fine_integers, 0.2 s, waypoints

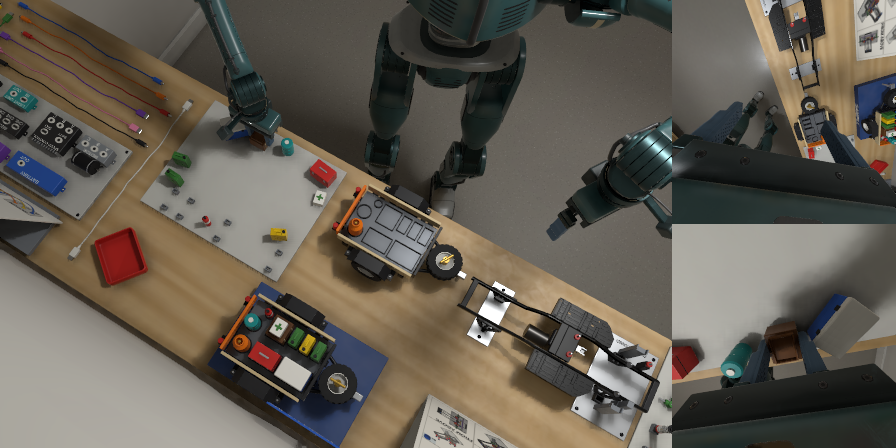R 256 -427 886, 0 1 -100, -40 -92 0, 39. L 516 187 1269, 0 0 -100, 57 -82 0, 110. Base. Camera 880 -163 2172, -32 -4 -95, -13 99 0
25602,-42679,88635,-30711,6369,51,3889,51625,18677,126878,-29982,-9299,-83,11000,0,0,0

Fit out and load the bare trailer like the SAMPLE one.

25766,-42535,92304,-30709,6364,24,2901,51589,18680,126879,-29983,-9300,-85,11000,0,0,-1
